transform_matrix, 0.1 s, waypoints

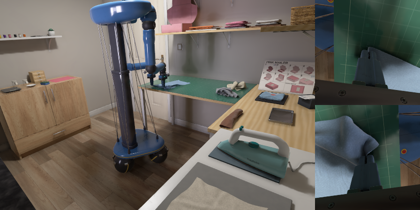R 358 -116 833, 0 -1 -100, -100 0 0, 2. L 358 57 832, 0 0 -100, 100 0 0, 2. Base. Camera -1194 -1401 1380, 70 62 -36, 65 -76 -6
right matrix: 0.003 -1.000 -0.003 0.358 -1.000 -0.003 -0.008 -0.116 0.008 0.003 -1.000 0.833; gripper: 0.002
left matrix: -0.002 1.000 0.000 0.358 1.000 0.002 -0.003 0.057 -0.003 0.000 -1.000 0.832; gripper: 0.002
base: 0.000 0.000 0.000

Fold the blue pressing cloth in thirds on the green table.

right matrix: 0.003 -1.000 0.010 0.342 -1.000 -0.003 0.000 -0.074 0.000 -0.010 -1.000 0.833; gripper: 0.000
left matrix: -0.002 0.999 -0.037 0.342 1.000 0.002 0.000 0.099 0.000 -0.037 -0.999 0.833
